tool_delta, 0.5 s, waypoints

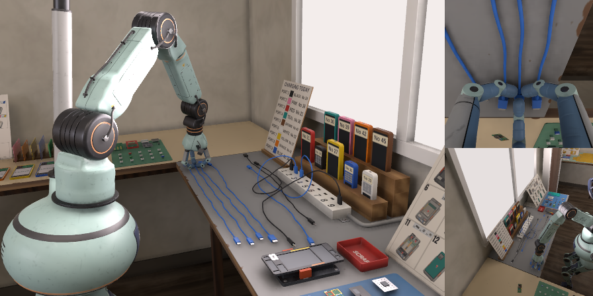R -128 513 1483, -6 97 21, -97 -11 22, 10, tips 0 -11 133, 10 7 133, -13 7 130. Base. Camera 515, -1 29 96, 100 4 0

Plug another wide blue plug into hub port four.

R500500500500501500490t500507496i492494494m505497498 B500500500
